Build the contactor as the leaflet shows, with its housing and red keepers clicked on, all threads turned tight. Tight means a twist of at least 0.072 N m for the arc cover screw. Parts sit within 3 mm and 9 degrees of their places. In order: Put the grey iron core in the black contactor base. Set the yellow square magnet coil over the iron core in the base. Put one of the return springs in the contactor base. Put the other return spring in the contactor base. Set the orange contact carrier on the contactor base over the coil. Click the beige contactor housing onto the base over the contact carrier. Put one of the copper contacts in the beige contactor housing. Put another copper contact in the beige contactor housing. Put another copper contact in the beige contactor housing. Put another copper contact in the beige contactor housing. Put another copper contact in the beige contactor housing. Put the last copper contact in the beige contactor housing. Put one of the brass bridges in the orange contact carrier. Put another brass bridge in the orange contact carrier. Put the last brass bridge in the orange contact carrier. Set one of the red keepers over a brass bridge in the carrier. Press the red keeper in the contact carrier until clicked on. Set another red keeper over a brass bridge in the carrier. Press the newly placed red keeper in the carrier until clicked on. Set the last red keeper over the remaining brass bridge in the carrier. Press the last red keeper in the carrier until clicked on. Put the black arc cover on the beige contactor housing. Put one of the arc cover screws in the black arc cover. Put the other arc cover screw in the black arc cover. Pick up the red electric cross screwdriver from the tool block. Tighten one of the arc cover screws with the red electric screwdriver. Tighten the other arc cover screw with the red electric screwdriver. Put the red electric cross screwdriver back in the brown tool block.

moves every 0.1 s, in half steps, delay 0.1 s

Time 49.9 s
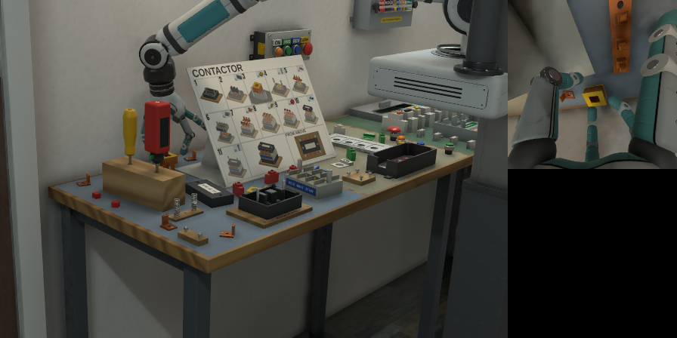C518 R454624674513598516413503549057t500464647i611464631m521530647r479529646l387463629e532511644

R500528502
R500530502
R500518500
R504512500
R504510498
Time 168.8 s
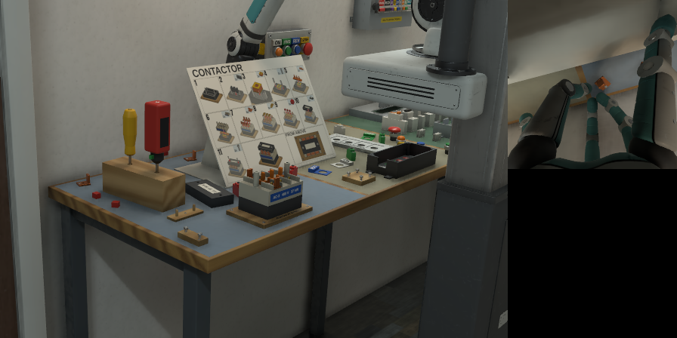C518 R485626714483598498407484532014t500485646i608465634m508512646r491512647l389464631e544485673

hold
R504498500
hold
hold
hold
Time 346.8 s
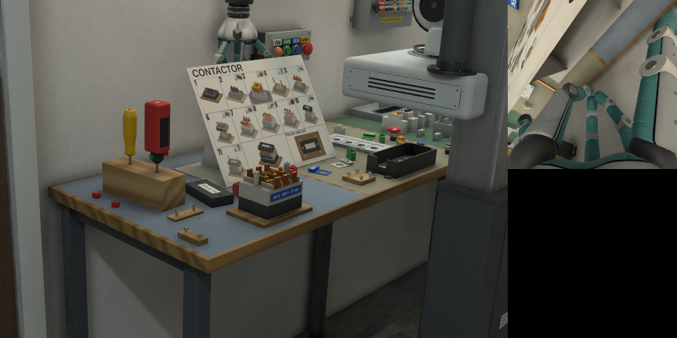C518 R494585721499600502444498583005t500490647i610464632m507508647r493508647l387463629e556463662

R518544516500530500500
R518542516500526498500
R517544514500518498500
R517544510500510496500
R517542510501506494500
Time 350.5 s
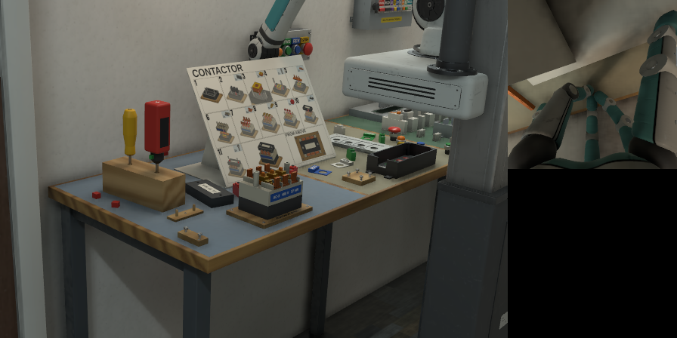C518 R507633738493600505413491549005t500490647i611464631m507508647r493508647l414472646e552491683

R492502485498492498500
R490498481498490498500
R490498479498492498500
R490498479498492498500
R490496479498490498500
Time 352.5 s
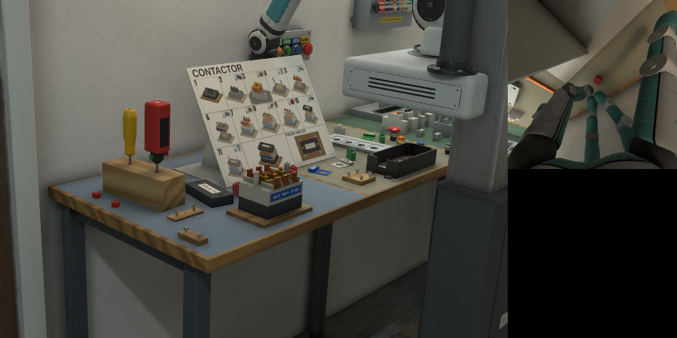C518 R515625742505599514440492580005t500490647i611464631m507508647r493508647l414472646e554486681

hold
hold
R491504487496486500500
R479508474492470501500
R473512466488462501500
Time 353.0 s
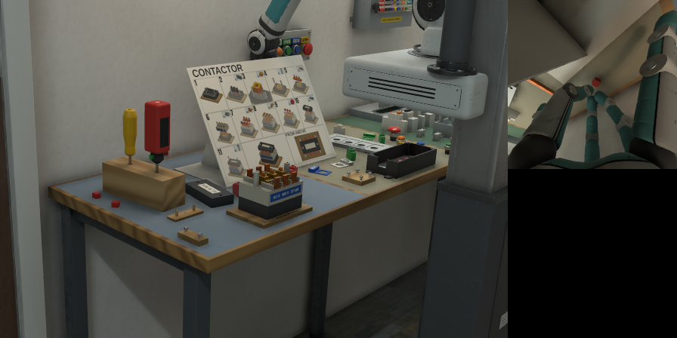C518 R513625740504599512435494575005t500490647i611464631m507508647r493508647l414472646e553486681

R468512465488458503500
R468512465488456505500
R468512465488456505500
R473514466491460507500
R475516472493466507500
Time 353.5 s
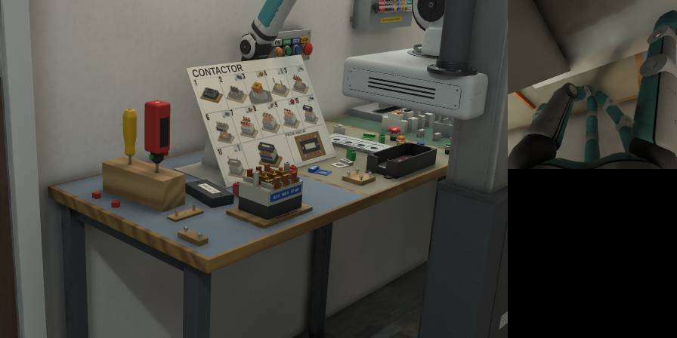C518 R504629731499600502411498545005t500490647i611464631m507508647r493508647l414472646e550489680

R486518483494480505500
R495520492
R495514490498496500500
R489502485500496500500
R486498481500496500500
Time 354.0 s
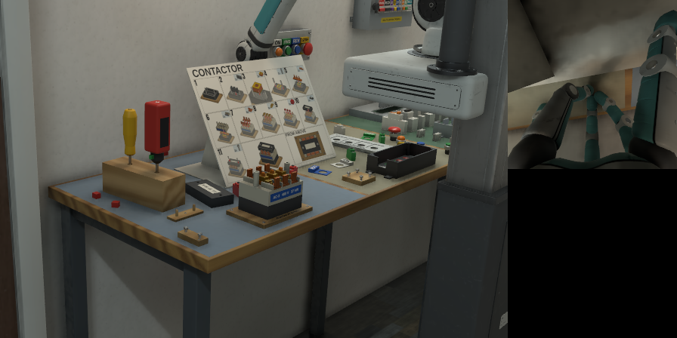C518 R500634726496600498405497532005t500490647i611464631m507508647r493508647l414472646e548492680

R486498481500496500500
R486498483500496500500
R486498483500496500500
R484498481500494500500
R486498481
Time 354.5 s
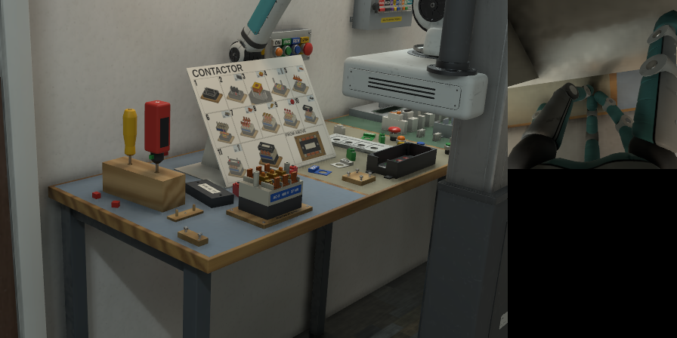C518 R496634722497600498404497528005t500490647i611464631m507508647r493508647l414472646e545492677

R486498483500496500500
R486498483498496500500
R484498481498494500500
R486494483
R493480489500506500500
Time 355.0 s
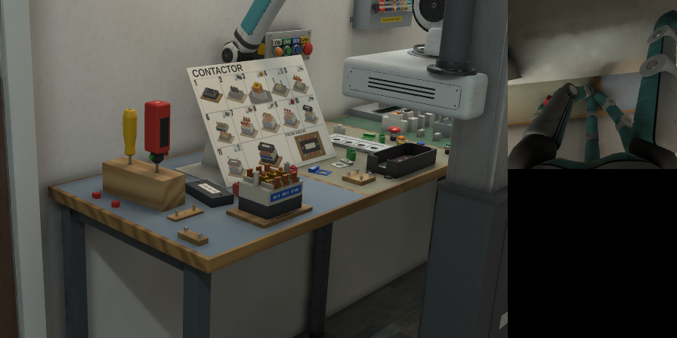C518 R491633716497600497403498524005t500490647i611464631m507508647r493508647l414472646e542492674

R500468496500512500500
R502474500500510500500
hold
hold
R502498502
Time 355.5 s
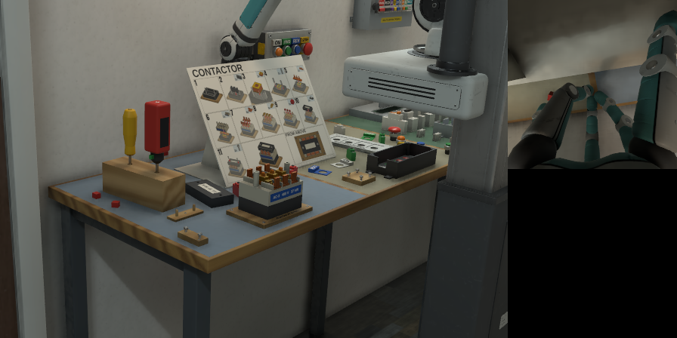C518 R491629716497600498405498530005t500490647i611464631m507508647r493508647l414472646e543489673

hold
hold
R504498500
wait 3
R515494513502518498500t500497500i503499497m501503500r499502500l479493488
R529492527501536494500t500493500m503506500r497505500l478493487
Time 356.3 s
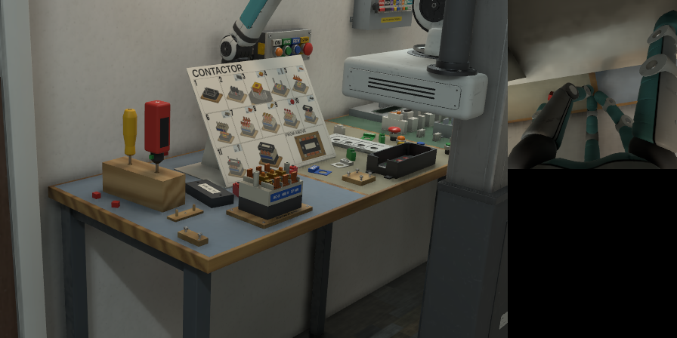C518 R491629716497600498405498531005t500490647i611464631m507508647r493508647l413472646e543489673

R542492538503548492500t500493500r497506500
R548492544505554491500l490497492
R551490549505554493500l494498495
R549490550505550493500r499501500l495498496
R544492544505542493500
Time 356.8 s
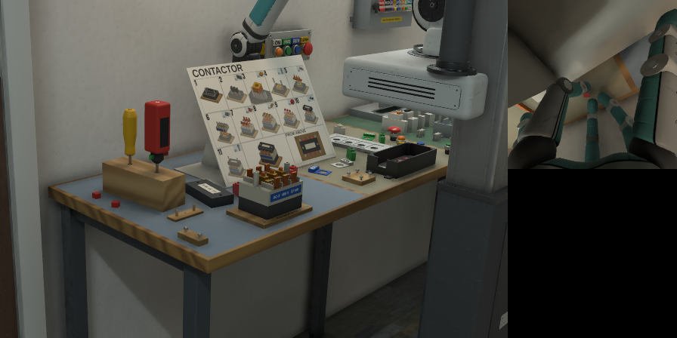C518 R503627728504600501429502571019t500482647i611464630m510514647r490514647l390464631e547489677

R538492537506532495500
R522494522504518498500
hold
hold
hold
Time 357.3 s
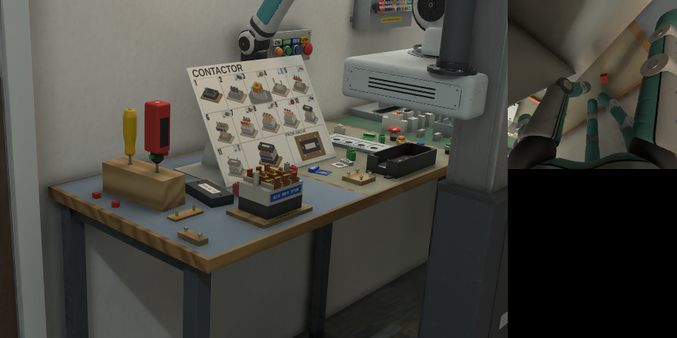C518 R509626734507600503445502583019t500482647i611464630m510514647r490515647l387463629e550489680

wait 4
R502500498
hold
hold
hold
R493496493502510504500t500499500m501501500r499501500
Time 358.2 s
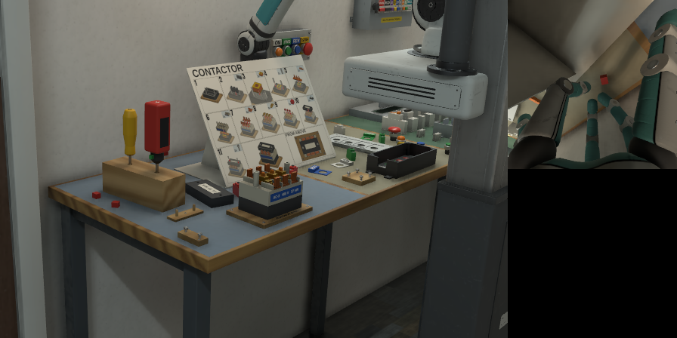C518 R509626734507600503445502583019t500482647i611464630m510514647r490515647l388463629e550489680

R487496485505518506500
R486498483507520505500
R489500487505518506500
R493498493502510504500
hold
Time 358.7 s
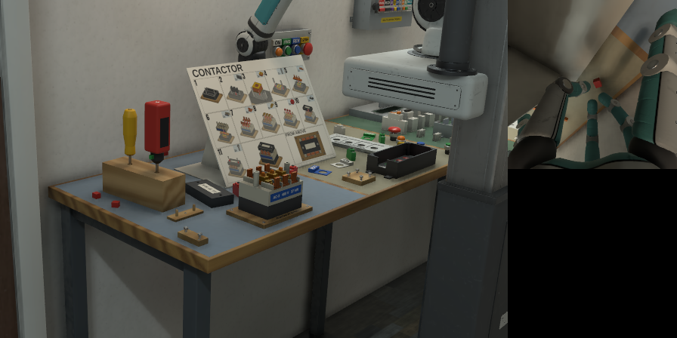C518 R505626731504600506457497590021t500481647i612464630m511515647r489515647l388463629e549487678

hold
hold
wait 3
R498516500
R492532503500498500500
R492538503500496500500
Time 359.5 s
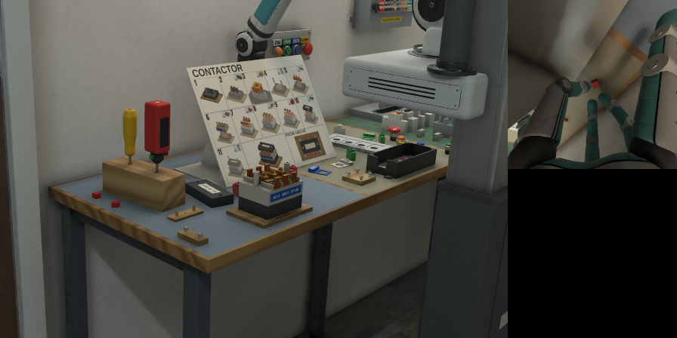C518 R505627731504600506458496590022t500481647i612464630m511515647r489515647l388463629e548488678

R496530502
R502518500
hold
hold
Rt500503500i501500499m497496499r503497499
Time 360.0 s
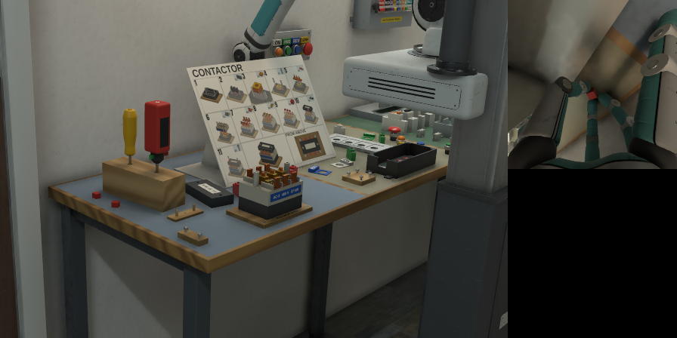C518 R503634731504600506456496590021t500482646i612464630m511515647r489515647l388463629e546494680

Rt500505500m496495499r503495499
Rr503496500
Rt500505500m497496500r503496500
Rt500501499m500499500r501500500
Rt500505497m498497498r502497498l501501501
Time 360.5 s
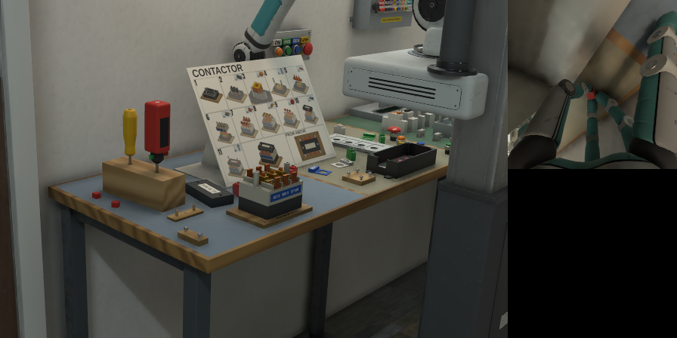C518 R503634731504600506456496590013t500485647i610464632m508511647r491512647l388463629e546494680

Rt500508495i498500501m496495496r504495496l506502505
Ri495502504r504494496
Rt500508496i494502505l506502505
Ri496501503l506502505
Ri498501501l506502505
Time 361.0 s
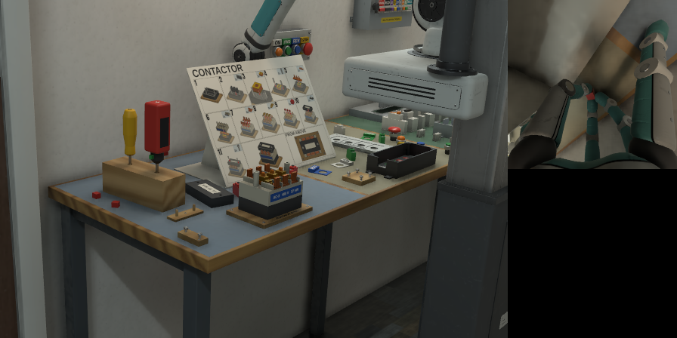C518 R503634731504600506456496590011t500486646i603467638m507510646r492511646l393465634e546494680

Ri499500501l506502504
Rr504494496l506502504
R502496502l506502504
R502490502l507502504
R504478498t500506497i501500499m497498498
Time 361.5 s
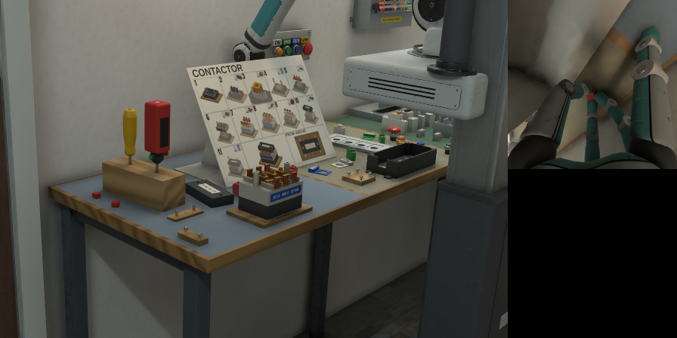C518 R503634731504600506456496590011t500486646i599468641m507509646r492511646l402468641e546494680

R505466493t500504498i502500499m498498499r503495497
R507456491i503499498
R509452491500502500500
R507450489498504500500
R503450490498506500500
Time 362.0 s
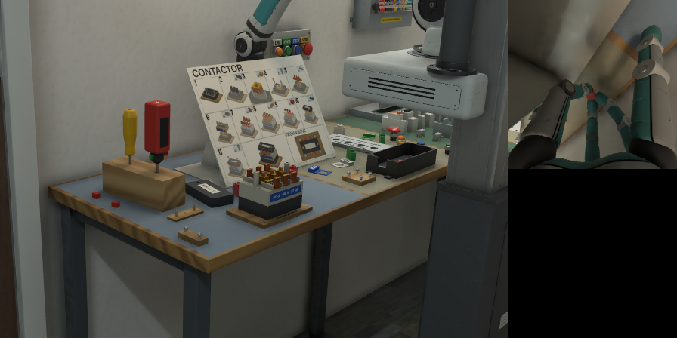C518 R504625730504600506457496590011t500486646i600467640m507510646r492512646l407470643e549486677

R497448494498508502500
R492450497496512502500i501500499l499500499
R488450499494514503500
R488450497496512500500
R489450495496508500500
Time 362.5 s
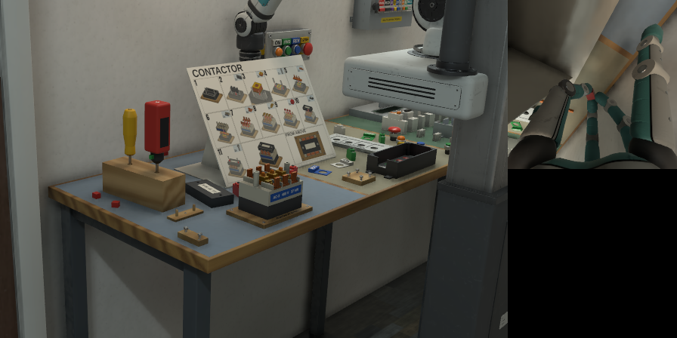C518 R503612728502600503465498594011t500486646i600468640m507510646r491511646l407470643e552478674

R489450491
R489452489498498502500
R491452487498494502500
R491452487498488502500
R489452485498482502500
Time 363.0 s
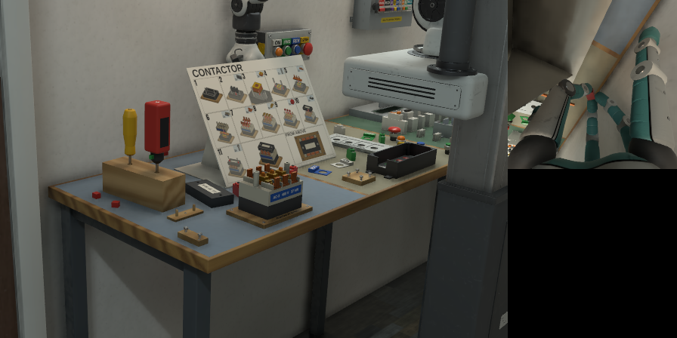C518 R499599726501600501466499594011t500486646i598468641m507510646r491511646l406470643e554471669

R489452485498478504500
R489452485496474504500
R487452487496472504500
R485454487498472502500
R485454485498476500500
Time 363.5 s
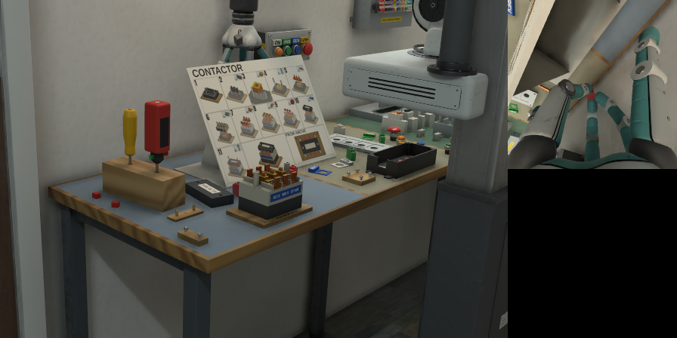C518 R495587722498600499447500585011t500486646i598468641m507510646r491511646l406470643e557465665

R488454481498478500500
R494452478500482498500
R497452474500486496500m497499499r503494497
R500448460499488494500
R502440438499492492500
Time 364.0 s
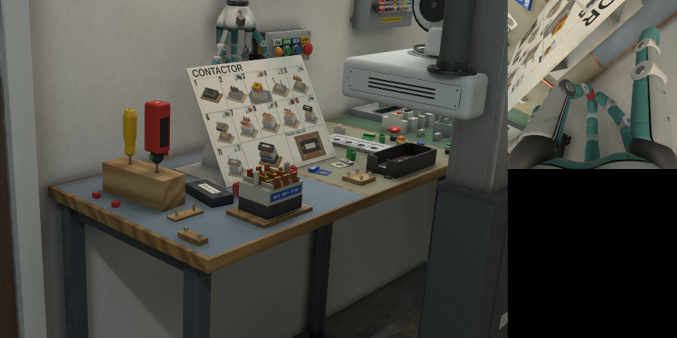C518 R492573716500600498431502572011t500486646i598468641m507510646r491511646l406470643e559459657

R511446423499494492500
R520468420
R527490423
R527502427500500502500
R527514427
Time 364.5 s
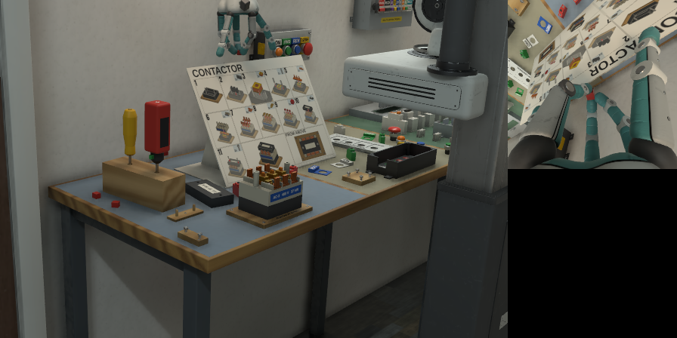C518 R495564697505600498428505570011t500486646i598468641m506510646r491511647l406470643e564451647

R527524423502498502500
R528536413502498502500
R529544401500498504500m499498498r505494496
R530550395500496502500
R530552393500494502500
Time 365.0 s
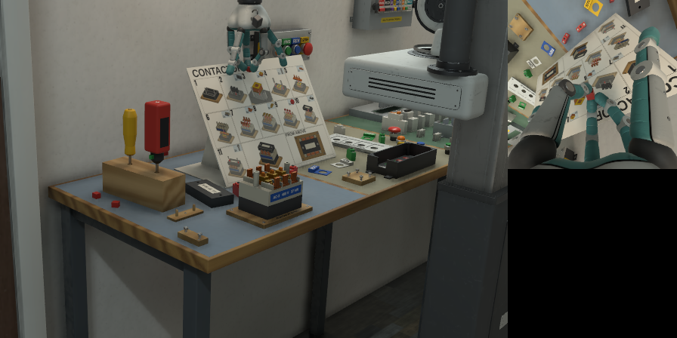C518 R502572675502600500427502569011t500486646i598468641m506510646r491511647l406470643e570445637

R530552393500492502500l501500501
R530550393500490500500t499505498i503499498m498498499
R532548390500486500500t499506497m497497498r505493495l503501501
R532548390500484502500t499507497i502499499l503501501
R532546390502482502500l503501501
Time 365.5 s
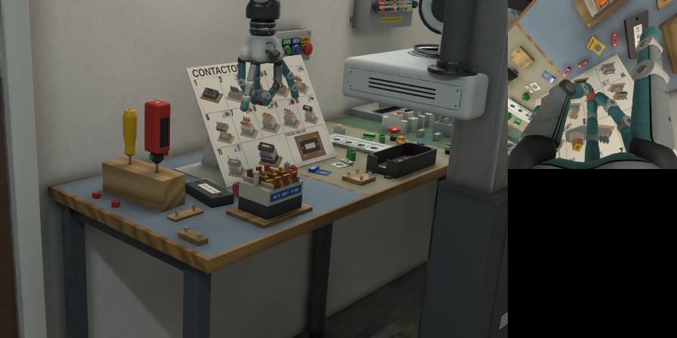C518 R509587645502600502422500562011t500486647i600468640m507510646r492511646l408470643e569444628

R532546390502480502500
R530544395502480502500t499507496i499500500
R527540407502480500500
R521536426504482500500t499506496i497501502l501500501
R513532445504488500500i495502503r505492495
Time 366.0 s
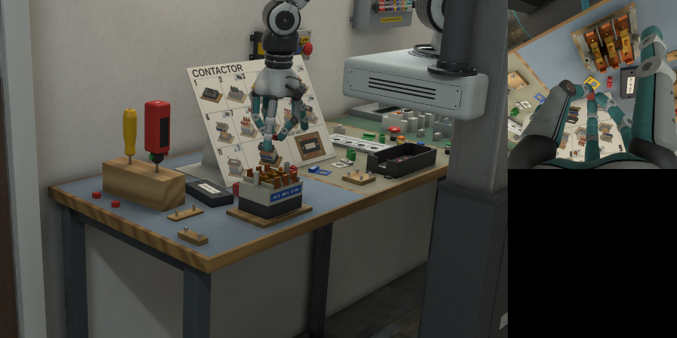C518 R517600615500600506411498546010t500486646i599468640m507510646r492511646l410471644e562447614

R510532461502494500500t499505497m498498499r504493496
R507534471502496500500t499504498i498501501m499499499r504494496l499500500
R504528482t499504498i499500500l497499499
R503514492500498500500t499504498l497499498
Rt499505498i499500500m499499500
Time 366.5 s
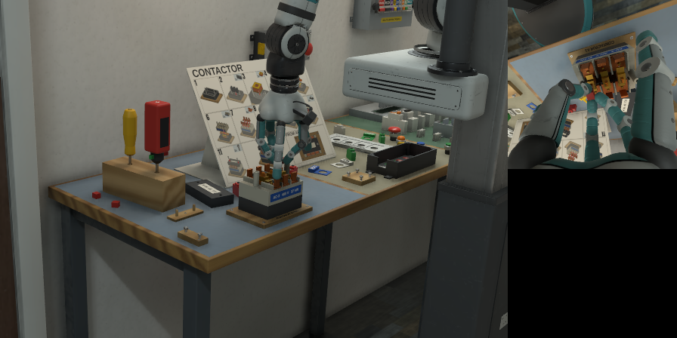C518 R519608606500600509409497541011t500485646i594469643m507510646r492511646l409470645e556451609

hold
hold
R500498502
hold
hold
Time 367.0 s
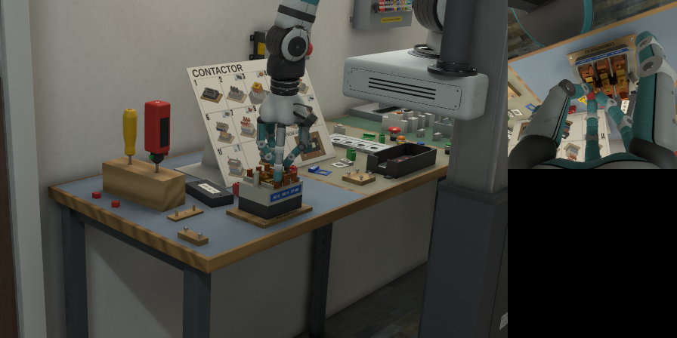C518 R519609606500600509409497540011t500485647i593470643m507510646r492511646l408470643e555451609

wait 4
R502498502
hold
Rt499505497m498499499r503495497l499500500
hold
hold
R502500502498492502500
R502500502496484504500
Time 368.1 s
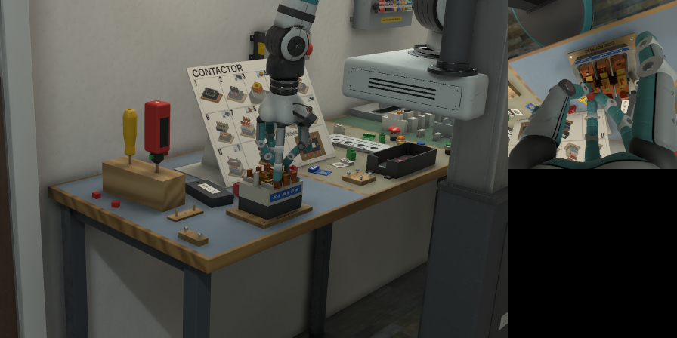C518 R519609606500600509409497540011t500486646i593470643m507510646r492511646l407470643e556451609

R500502502498488504500
R500506502
R500510500
R502510500
R502508502
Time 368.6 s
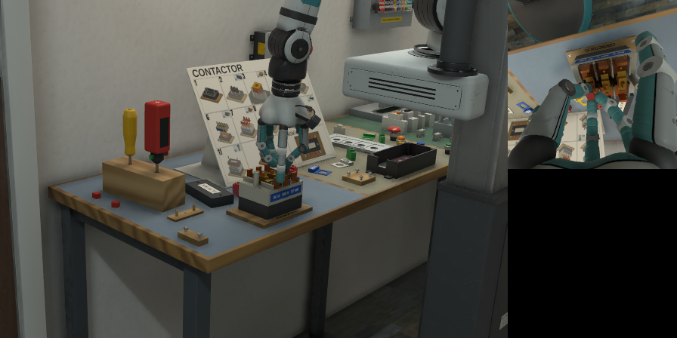C518 R519610607498600508406495534011t500486646i593470643m507510646r491511646l407470643e555452609

Rt499505497i499500501m498498498r504493496l501500501
Rt499506498i498501501m497497498r505492496l502501501
Rt499506498i497501501l503501501
R502500500t499506497i497501501
R502492500t499506497m497498498r505491495l502501501
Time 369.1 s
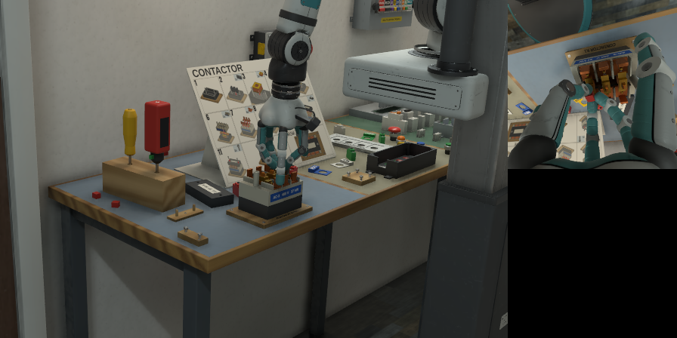C518 R519611607498600508406495534010t500487646i591470644m506509646r491512646l409470644e554452609

R502484502t499505497
R502486502t499505498m498499499r505492495
Rt499504498i501500500m499500500r505493496l499500500
Rt499504498i502499499l498499499
R502498500i502499499r504494496l497499499
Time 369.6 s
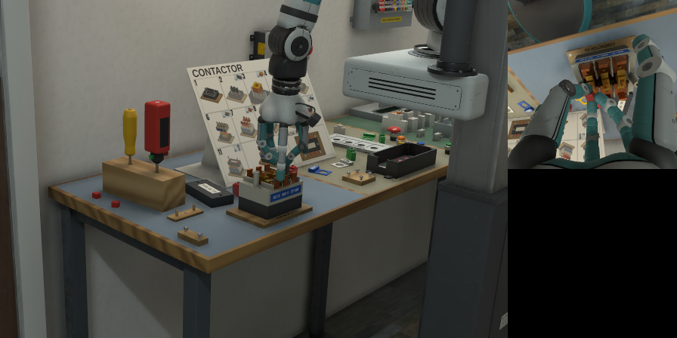C518 R519609607498600508406495534011t500486647i590471644m506509646r491511646l410471645e556451609

Ri502499499l498499499
hold
hold
R502498500500508500500
R502500498500514500500t499505497i501500500l499500499
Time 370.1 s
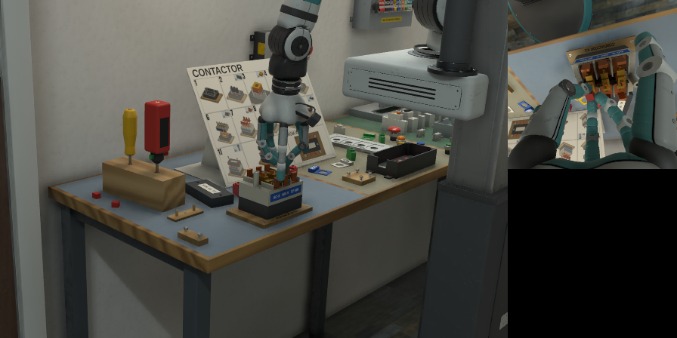C518 R519609606498600508406495534011t500486647i593470643m507509646r491511646l408470644e556451609

R502500498500516500500
R502500498502514500500
R502502500502508500500
R502506500
R502510500
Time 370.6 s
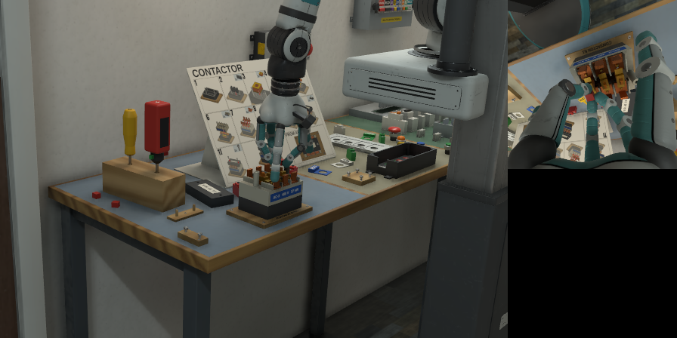C518 R519609606499600509411495544011t500486646i594469643m507509646r491511646l407470643e555452608

R502512502
R502508502
hold
R502500500498500500500
hold
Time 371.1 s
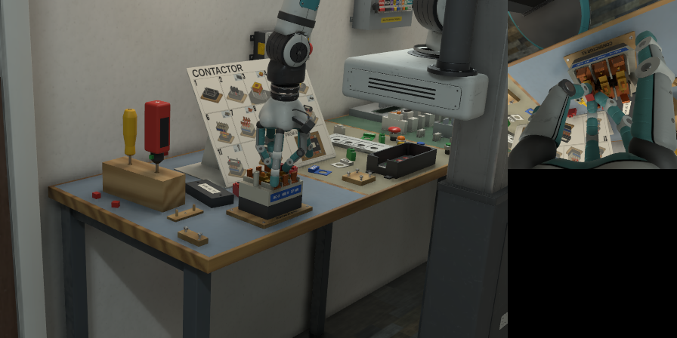C518 R519612606499600509411495544011t500486646i594469643m507509646r491511646l407470643e553453608

hold
Rt500504498r503495497
Rt500501499m499500500r501498499
Rt500499500m500501500r500501500
Rm501501500
Rt500499500r500501500
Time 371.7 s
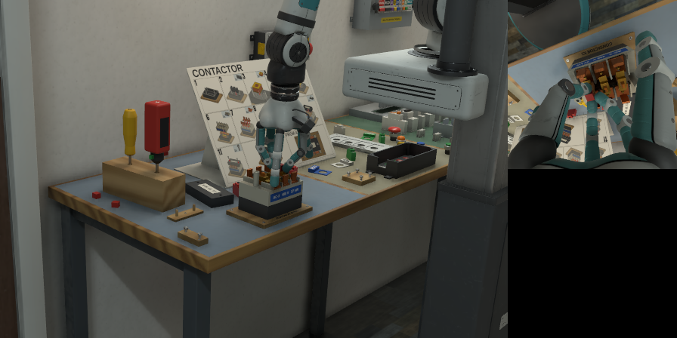C518 R519612606499600508411496545013t500484647i594469643m507510646r491512646l407470643e553453608

Rm501501500r499501500
Rt500497500m502503500r498502500
Rt500497500m502503500r498503500
Ri509497495m503505500l491497495
Ri513496492l488496492
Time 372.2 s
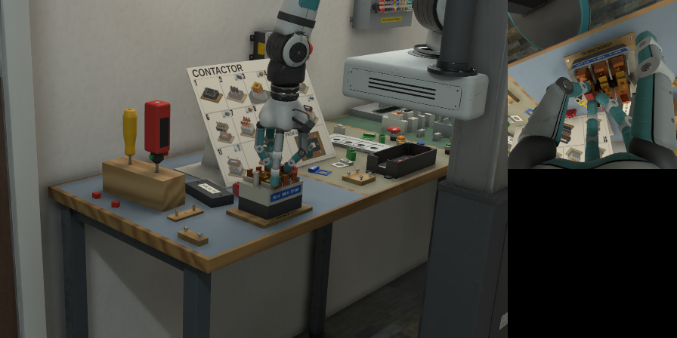C518 R519612606499600508411496545018t500482647i594469643m509512646r489514646l407470643e553453608

R502498502500504500500t500499500i513496490m502503501l487496491
R502498502500516502500i509497493l489496492
R502498500500530502500i507498494
R502496500500538502500i505499496l495498496
R502492500500536504500i503499497
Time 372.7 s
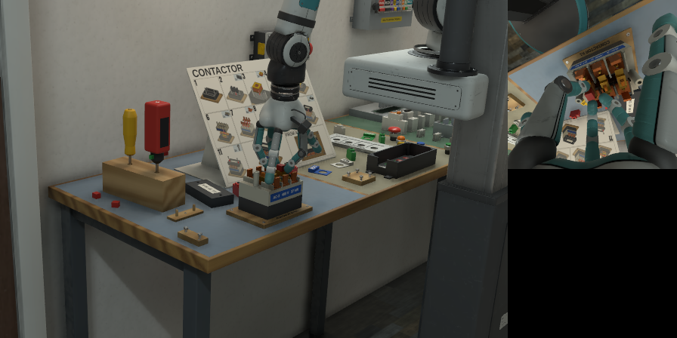C518 R519612606499600508416495555023t500480647i610464632m511516647r489516646l390464631e553453608

R502480502500522502500
R502470504498508500500
R497478510494502501500i503499497
R490492519490500499500
R488498523490500499500i503499497
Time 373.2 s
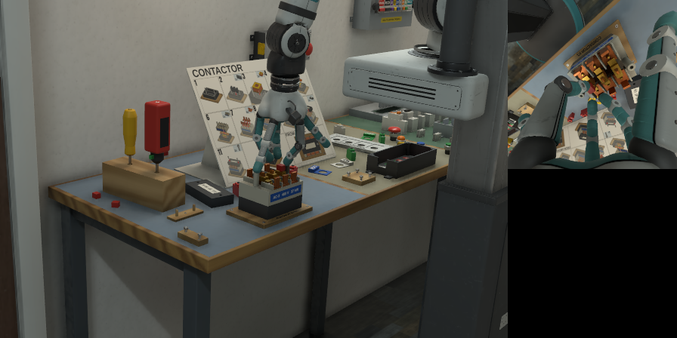C518 R519607607499600507428495569024t500480647i611464631m511516647r489516646l388463630e557450610

R490500521490500499500
R495504513
R500510504
R502516498
R502520498
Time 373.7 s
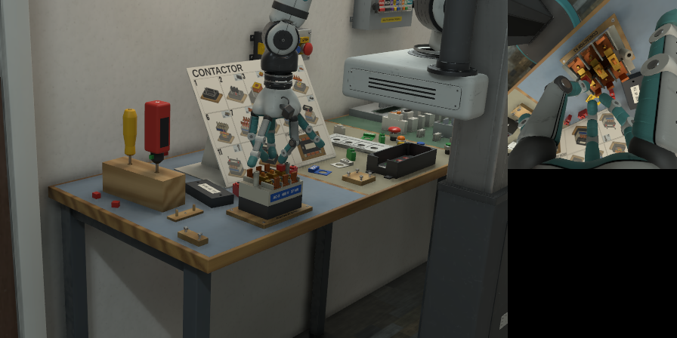C518 R516608610500600500428500569024t500480647i612464630m511516647r489516646l388464630e555451614

R502524500
R502530500t500495503
R500532502t500491506
R496532504t500488508
R494532505t500485511
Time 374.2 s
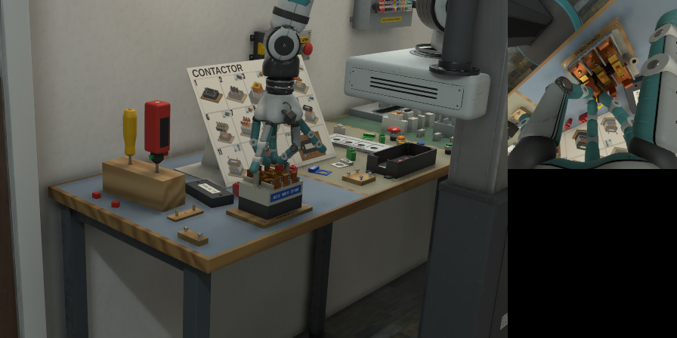C518 R518611609501600499427501569017t500490639i612464630m511516647r489516646l388464630e552453614

R494528505t500481512
R495514507t500478514
R493500509t500475514
R495488507t500474513
R498480504t500477509
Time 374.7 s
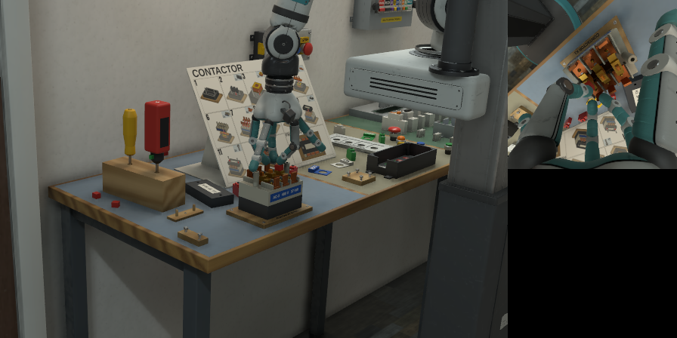C518 R517609610501600499427501569020t500485644i612464630m511516647r489516646l388464630e553452614

R502478502
R504478502t500505498
R504486502t500514495
Rt500514494
Rt500508496
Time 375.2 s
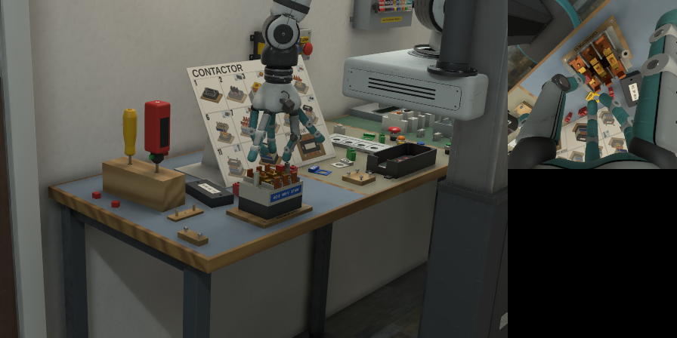C518 R516605610500600500428500569029t500472651i612464630m511516647r489516646l388464630e558449615

hold
hold
Rt500501500
hold
hold
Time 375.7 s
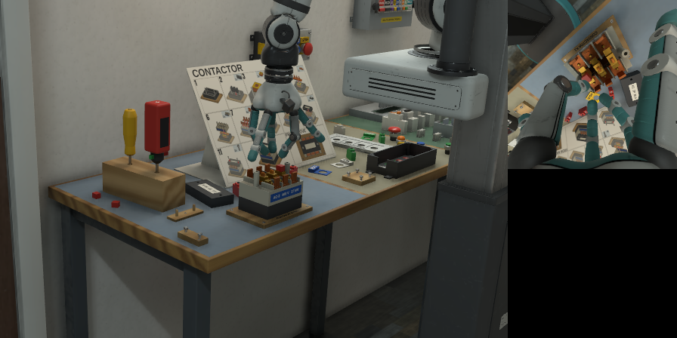C518 R516605610500600500428500569024t500480647i612464630m511516647r489516646l388464630e558449615

R502498500
R502490500
R502484500
hold
hold
hold
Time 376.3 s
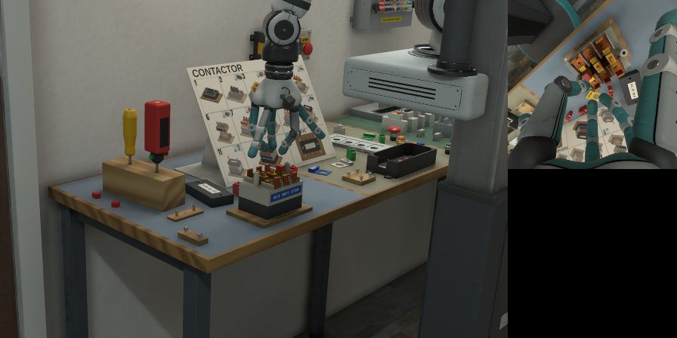C518 R516603610500600500428500569024t500480647i612464630m511516647r489516646l388464630e560448615

hold
B498503500
R502498502 B496509500
B493515500
B490521500
B488527500
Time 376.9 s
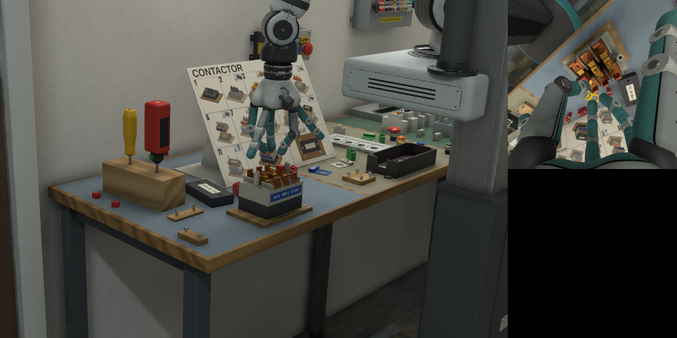C518 R515603607500600500428500569024t500480647i612464630m511516647r489516646l388464630e559448611

B486532500
B484536500
B482540500
B480543500
B479545500
